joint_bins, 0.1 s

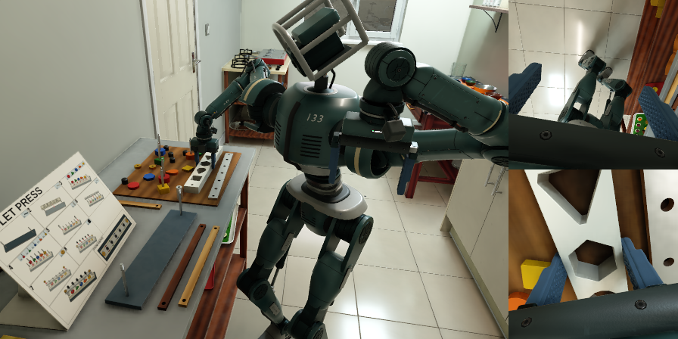R joints 75 135 -115 123 -100 54 130, 83 -525 31, 1 1 -100, -62 78 0, 59. L joints 157 66 -120 104 -57 115 -111, 336 351 424, 0 0 -100, 50 -86 0, 110. Torso joints 394. Base. Camera 874 621 740, -61 -64 -47, -74 68 3

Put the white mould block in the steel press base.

128 130 132 130 130 131 127 113 128 128 128 128 128 128 128 255 128 128 128 128
